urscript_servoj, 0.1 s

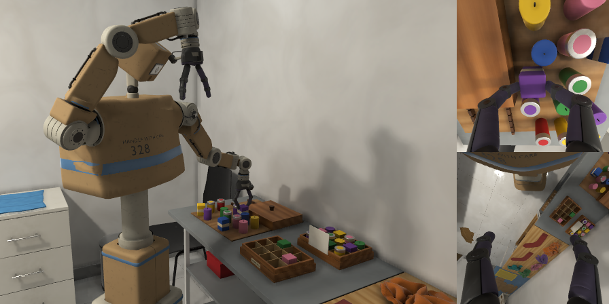R joints 161 -19 -126 52 59 103 -157, 239 58 709, 14 0 -99, 0 100 0, 126, tips 0 -74 146, 0 74 147. L joints -2 38 82 43 -36 -78 14, 76 726 86, 0 0 -100, -47 -88 0, 38, tips 0 27 146, 0 -27 146. Torso joints 680. Base. Camera 947 -972 781, -48 85 -21, 87 50 1
servoj([2.8077, -0.3287, -2.1967, 0.9071, 1.0230, 1.8062, -2.7333]) # right
rq_move(0) # right
set_thumb([0.000, -0.074, 0.146]) # right
set_index([0.000, 0.074, 0.147]) # right
servoj([-0.0383, 0.6546, 1.4351, 0.7545, -0.6223, -1.3567, 0.2360]) # left
rq_move(179) # left
set_thumb([0.000, 0.027, 0.146]) # left
set_index([0.000, -0.027, 0.146]) # left
set_torso([0.680])
set_base([0.000, 0.000, 0.0000])

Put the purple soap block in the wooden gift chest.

servoj([2.8078, -0.3284, -2.1977, 0.9076, 1.0242, 1.8053, -2.7330]) # right
servoj([0.0246, 0.6095, 1.5652, 0.9803, -0.7726, -1.5946, 0.2925]) # left
rq_move(209) # left
set_thumb([0.000, 0.005, 0.138]) # left
set_index([0.000, 0.003, 0.134]) # left
set_base([0.000, 0.000, 0.0001])
